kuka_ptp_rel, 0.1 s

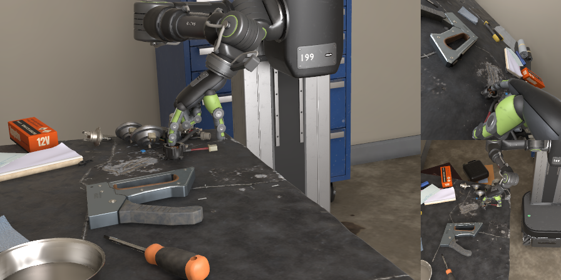R joints 140 82 43 109 -111 -107 120, 407 -396 38, 1 8 -100, -18 -98 -9, 50, tips 17 10 115, 31 104 107, 6 47 62, -12 43 57, -27 43 54. Torso joints 572. Camera 1653 -757 429, -91 28 -30, 31 95 -5

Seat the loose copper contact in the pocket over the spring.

PTP_REL {A1 0.01, A2 0.17, A3 -0.06, A4 0.10, A5 -0.13, A6 0.02, A7 0.00}
GRIP(50.0)
